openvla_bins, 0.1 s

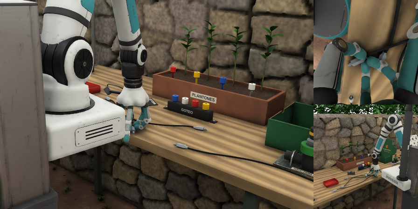R -80 80 1204, -3 94 34, 98 -4 19, 8, tips 0 -12 134, 112 -36 130, 6 8 131, -8 11 135, -112 -36 130. Base. Camera 476, 4 -94 -33

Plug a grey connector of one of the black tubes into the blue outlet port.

128 128 128 128 128 128 6 128 131 127 127 128 128 128 128 127 130 126 126 129 128 128 128 128 128
